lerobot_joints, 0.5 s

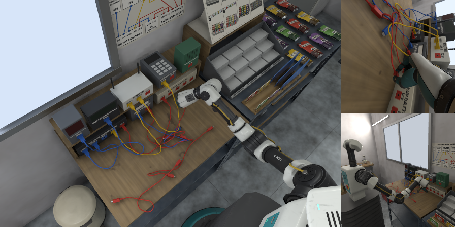R joints 35 28 77 51 -73 -86, 625 -389 872, 50 -26 -83, 37 93 -6, 1, tips 15 35 124, 17 56 125, 6 45 63, -10 43 56, -22 42 51. Torso joints 332. Base. Camera 296 249 1967, 26 -43 -86, -81 -58 5
{"j1.pos": 35.4, "j2.pos": 27.7, "j3.pos": 77.2, "j4.pos": 50.5, "j5.pos": -73.2, "j6.pos": -86.2, "grip.pos": 1, "thumb_x.pos": 14.9, "thumb_y.pos": 34.7, "thumb_z.pos": 123.8, "index_x.pos": 16.8, "index_y.pos": 56.3, "index_z.pos": 125.2, "middle_x.pos": 6.3, "middle_y.pos": 45.0, "middle_z.pos": 62.9, "ring_x.pos": -10.3, "ring_y.pos": 43.0, "ring_z.pos": 55.7, "little_x.pos": -21.9, "little_y.pos": 41.8, "little_z.pos": 51.1, "t1.pos": 331.9, "forward.pos": 0.0, "left.pos": 0.0, "turn_left.pos": 0.0}

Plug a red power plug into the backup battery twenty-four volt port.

{"j1.pos": 39.7, "j2.pos": 28.9, "j3.pos": 65.2, "j4.pos": 62.7, "j5.pos": -65.8, "j6.pos": -106.5, "grip.pos": 1, "thumb_x.pos": 19.3, "thumb_y.pos": 59.7, "thumb_z.pos": 113.2, "index_x.pos": 20.7, "index_y.pos": 31.3, "index_z.pos": 113.1, "middle_x.pos": 6.2, "middle_y.pos": 45.0, "middle_z.pos": 62.7, "ring_x.pos": -10.1, "ring_y.pos": 42.5, "ring_z.pos": 55.8, "little_x.pos": -21.3, "little_y.pos": 41.2, "little_z.pos": 51.2, "t1.pos": 331.9, "forward.pos": -0.1, "left.pos": -0.2, "turn_left.pos": 0.0}
